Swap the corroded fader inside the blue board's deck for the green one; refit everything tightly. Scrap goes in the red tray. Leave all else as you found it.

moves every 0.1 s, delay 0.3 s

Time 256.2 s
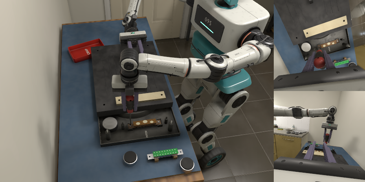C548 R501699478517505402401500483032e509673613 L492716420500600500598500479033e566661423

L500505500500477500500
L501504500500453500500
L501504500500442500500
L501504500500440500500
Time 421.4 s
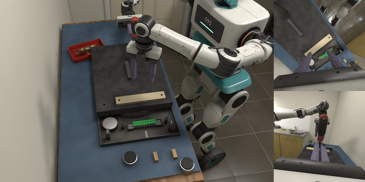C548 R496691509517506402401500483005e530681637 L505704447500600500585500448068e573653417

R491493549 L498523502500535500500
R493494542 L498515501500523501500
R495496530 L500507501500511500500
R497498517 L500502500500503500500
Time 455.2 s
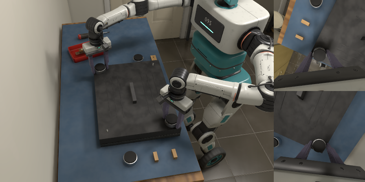C548 R452735499500600500424500435063e502676555 L537736418500600500416500554063e608665393

R500500500500441500500 L500500500500440500500
R500500500501443500491 L500500500500442500491
R500500499500454500500 L500500500500454500500e499495501
R500500499500472500500 L500500500500473500500
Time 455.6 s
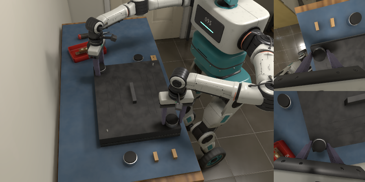C548 R452736499500600500503500400063e502675555 L537736418500600500405500468063e608664393

R500500501500508500500 L500499500500508500500
R500500500500542500500 L500500500500541500500
R500500500500557500500 L500500500500557500500
R500500499500560500495 L500500500500560500496
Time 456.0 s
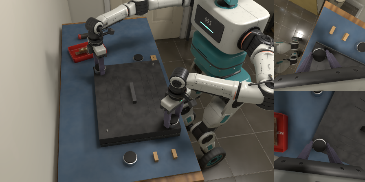C548 R452736499500600500537500407057e502675554 L537736418500600499422500437057e608663393

R500500499500560500500 L500500500500560500500
R500500499500560500500e501505498 L500500501500560500500e501499500
R500500499500560500500 L500500501500560500500
R500500499500560500500 L501500501500560499500
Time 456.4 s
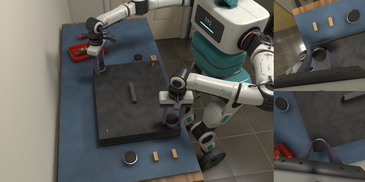C548 R452736500500600500453500412057e502675555 L537736418500600500402500519057e608665393

R500500498500560500500 L501500500500560499500
R500500498500560500500 L501500500500560499500
R499500498500559500500 L501500500499560500500e500500500
R499500498500559500500 L501500500499560500500
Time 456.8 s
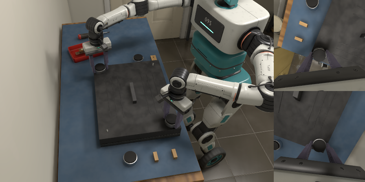C548 R452736500500600500402500482057e502677555 L537736418500600500454500589057e608665393

R499500498499560500500 L501500500499560499500
R498500498499560501500 L501500499499560499500
R498500498500560501500 L501500499499560500500e501498500
R498500498500560501500 L501500499499560500500
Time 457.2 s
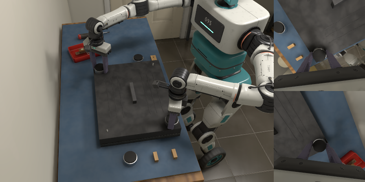C548 R452736500501600501424500565057e502677554 L537736418500600500540500592057e608666393

R498500499500560501500 L501500499499560500500
R497500499500560501500 L501500499499560500500
R497500499501560501500 L500500499499560500500
R498500500501560501500 L500500499499560500500
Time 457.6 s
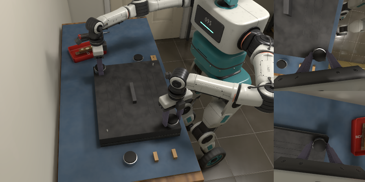C548 R452736499501600500503500600057e503678554 L537736418500600500597500525057e608667393

R498500500501560501500 L500500499500560500500e500500500
R498500500500560500500 L500500499500560500500
R498500500500560500500e502505497 L500500499500560500500
R498500500500558500510 L500500499500557500510
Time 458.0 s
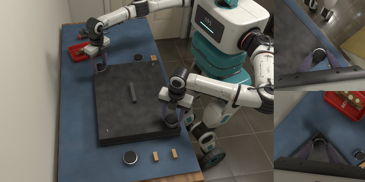C548 R452736499500600500580500560057e503679554 L537736418500600500580500440057e608668393

R499500500500547500506 L500500499500546500506
R499500501500528500500 L500500499500528500500
R499500501500492500500 L499500499500492500500e501495500
R500500500500458500500 L500500500500458500500
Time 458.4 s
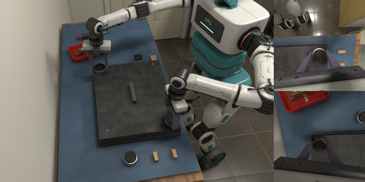C548 R452736499500600500598500482057e503681553 L537736418500600500512500401057e608668393

R500499500500443500500 L500499501500443500500
R500500500500440500500 L500500501500440500500
R500500500500440500500 L500500500500440500500
R500500500500440500500 L500500500500440500500e501496500
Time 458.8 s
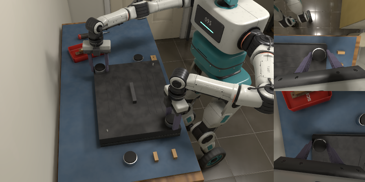C548 R452736499500600500597500526063e503680553 L537736418500600500552500415063e608667393

R500500500500440500500 L500500500500440500500
R500500500500440500500 L500500501500440501500
R500500500500440500500 L500500500500440500500
R500500500500440500500 L500500500500440500500
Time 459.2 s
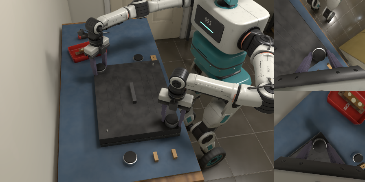C548 R452736499500600500540500592063e503678553 L537736418500600500599500488063e608666393

R499500500500440500500 L500500500500440500500e501497500
R500500500499440500500 L500500500500440501500
R500500500499440500500 L500500500500440501500
R500500500500440500500 L500500500500440500500
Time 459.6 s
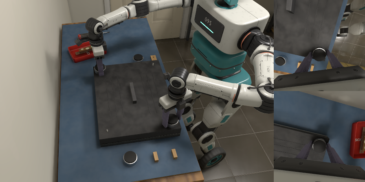C548 R452736499500600501453500588063e503677553 L537736418500600500571500570063e608666393

R500499499500440500500 L500500500500440500500e501496500
R500500500500440500500 L500500500500440500500
R500500501500441500500 L500500500500440500500
R500500500500441500500 L499500500500440500500
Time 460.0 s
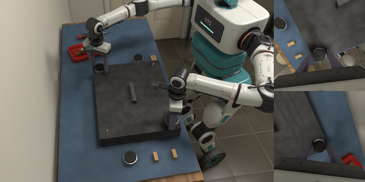C548 R452736499500600500402500518063e502676554 L537736418500600500489500599063e608665393

R500500500500440500500 L500500500500441501500
R500500500500442500485 L500500500500443501485e502495500
R500500500500454500500 L500500500500454500500
R500500500500468500500 L500499500500468500500
